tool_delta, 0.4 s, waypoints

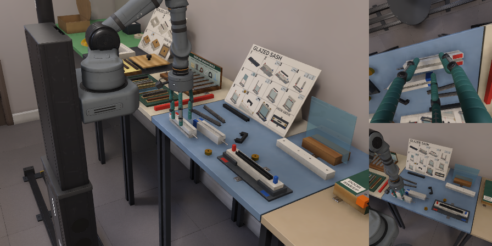R -5 717 1448, 2 100 2, -85 1 53, 64. Base. Camera 769, 1 45 89, 100 -1 0

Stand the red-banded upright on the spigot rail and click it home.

R500500530499502500500 B500500500
